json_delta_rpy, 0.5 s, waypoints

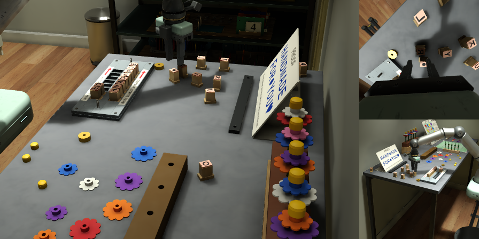R 580 305 67, -1 0 -100, 85 -52 -1, 37. Base. Camera 925 -948 668, -22 82 -53, 97 24 -3

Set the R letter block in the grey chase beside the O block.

{"arm": {"position": {"x": 19.0, "y": 17.2, "z": -8.2}, "rotation": {"roll": -0.2, "pitch": -0.5, "yaw": -3.1}}}
